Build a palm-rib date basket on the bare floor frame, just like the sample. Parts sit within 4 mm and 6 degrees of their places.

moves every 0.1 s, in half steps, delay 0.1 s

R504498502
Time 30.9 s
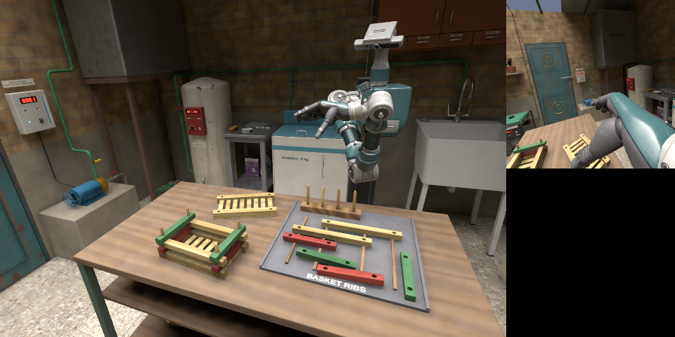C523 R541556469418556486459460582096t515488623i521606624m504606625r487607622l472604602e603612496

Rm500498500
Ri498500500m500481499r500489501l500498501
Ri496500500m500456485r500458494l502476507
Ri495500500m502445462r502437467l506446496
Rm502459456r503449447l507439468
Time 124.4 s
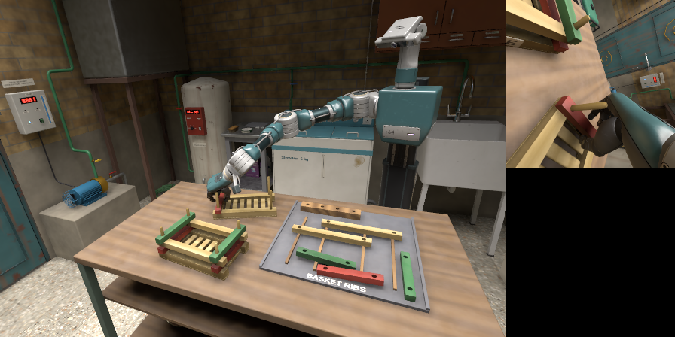C523 R459629490501590543400499502017t515525624i516569625m506543574r490540566l479539559e533568536

R574438468510482501500t500506499i500493499m500500498r500500498l500500498
R599460455512478501500t500500501i499500500m500500501r500500501l500500501
R607480448514476501500t500498501r500500501l500500501e500488502
R609498440516474501500
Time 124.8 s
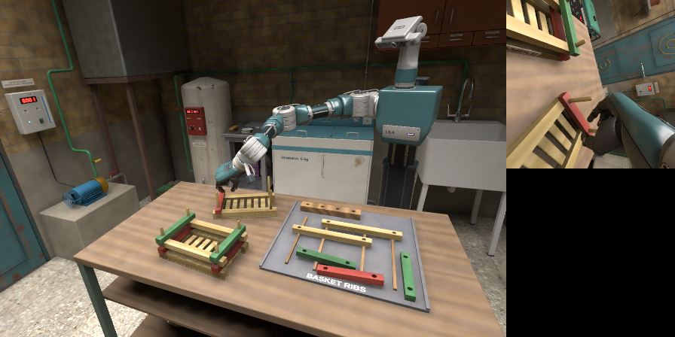C523 R474619484494587548400499490013t515527624i515566625m506543573r490540566l479539559e533565540

R608502434518472503500
R602506425518472503500
R597504419516472503500
R591504415510470503500e515502437
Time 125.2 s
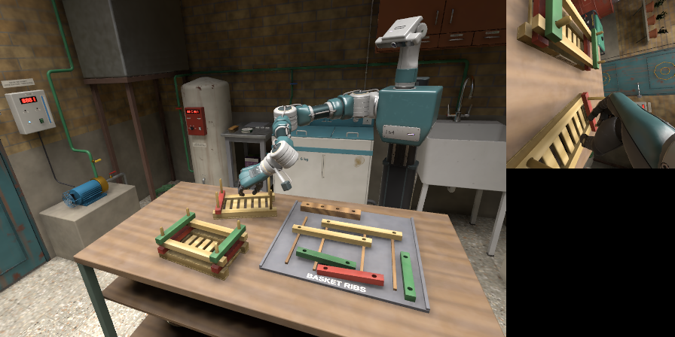C523 R493619471482581556404499471016t515525625i515568625m506543574r490540566l479539560e534566531

R585504413504468502500e517502437
R579502410500468500500e519500441
R577502408500468500500e523504437
R575502404500468500500e528504433
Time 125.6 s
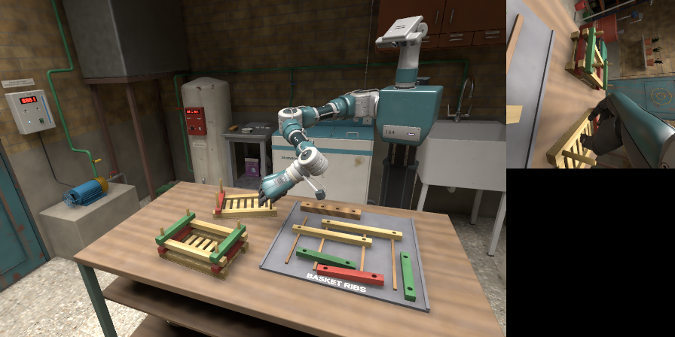C523 R509620453469579553413499451016t515525625i515568625m506543574r490540566l479539560e538566519

R573502404500468500500e532508432
R571502404500470500500e533504438
R571502406498468498500e535504438
R571502406492468494500e533504448
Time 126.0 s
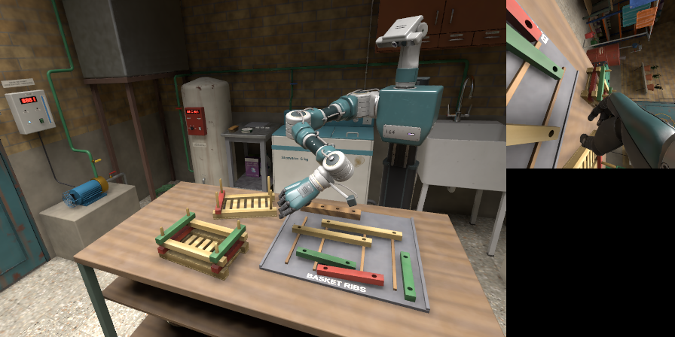C523 R523621433458578546425499434016t515525625i515568625m506543574r490540566l479539560e545566506

R571500406489470489500e533506454
R569500406487472485500e532508460
R569500406487472483500e534510460
R569502406487472483500e538510456
